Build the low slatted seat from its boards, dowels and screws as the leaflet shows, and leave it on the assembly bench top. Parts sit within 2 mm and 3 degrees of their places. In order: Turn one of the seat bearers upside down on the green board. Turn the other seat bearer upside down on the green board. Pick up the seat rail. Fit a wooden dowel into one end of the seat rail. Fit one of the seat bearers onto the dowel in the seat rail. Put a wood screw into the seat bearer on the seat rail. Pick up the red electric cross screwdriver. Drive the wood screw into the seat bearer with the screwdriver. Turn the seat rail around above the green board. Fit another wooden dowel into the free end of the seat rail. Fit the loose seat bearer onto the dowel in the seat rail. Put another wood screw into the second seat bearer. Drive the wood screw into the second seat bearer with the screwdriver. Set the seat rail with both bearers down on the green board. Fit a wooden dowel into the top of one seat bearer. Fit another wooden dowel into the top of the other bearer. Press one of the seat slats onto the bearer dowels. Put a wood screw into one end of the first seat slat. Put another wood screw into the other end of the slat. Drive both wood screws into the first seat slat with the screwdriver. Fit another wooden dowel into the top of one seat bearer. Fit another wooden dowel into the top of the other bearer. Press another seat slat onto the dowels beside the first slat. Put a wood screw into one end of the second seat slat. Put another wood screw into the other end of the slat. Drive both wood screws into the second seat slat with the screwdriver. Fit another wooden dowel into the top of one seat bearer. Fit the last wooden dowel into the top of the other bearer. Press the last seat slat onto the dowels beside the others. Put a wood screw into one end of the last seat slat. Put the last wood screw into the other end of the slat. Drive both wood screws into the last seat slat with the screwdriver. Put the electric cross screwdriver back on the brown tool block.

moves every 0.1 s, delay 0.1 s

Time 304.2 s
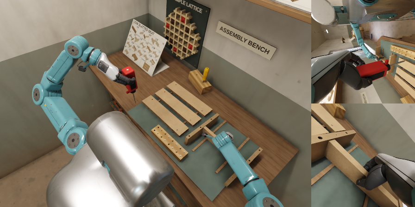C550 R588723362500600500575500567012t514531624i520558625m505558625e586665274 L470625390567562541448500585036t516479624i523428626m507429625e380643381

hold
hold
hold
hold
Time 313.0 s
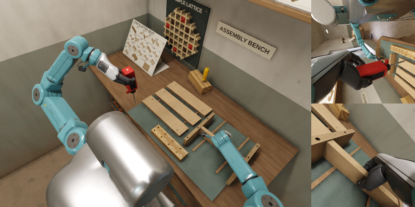C550 R586723364500600500572500570017t512529624i520560626m505560625e585665276 L470625390567562541448500585036t516479624i523428626m507429625e380643381

Rt502493500i502509500m501509500
Rt502495500i503508500
Rt502498500m501504500
Rt501500500i502501500
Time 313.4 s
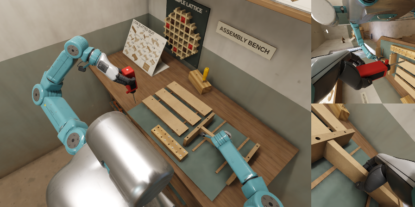C550 R586723364500600500572500570031t514523624i522569625m505569625e585665276 L470625390567562541448500585036t516479624i523428626m507429625e380643381

Rt501501500i501500500m501501500
hold
hold
R500499500
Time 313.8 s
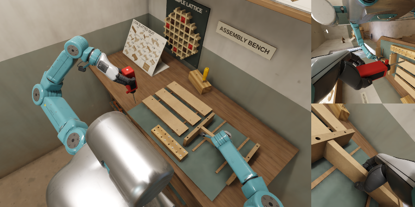C550 R586723364500600500572500570032t515523624i523570626m506570625e585665276 L470625390567562541448500585036t516479624i523428626m507429625e380643381

R500493500
R500486500
R500477500
R499470500
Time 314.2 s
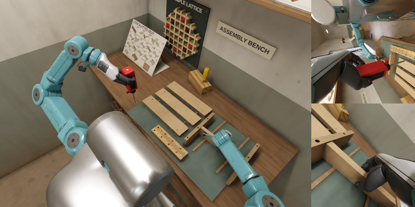C550 R586721364500600500572500570032t515523624i523570626m507571625e586664275 L470625390567562541448500585036t516479624i523428626m507429625e380643381

R498467500500499500500
R494467501500496500500
R481469504500489500500e501483503
R466473508500482500500e499484506
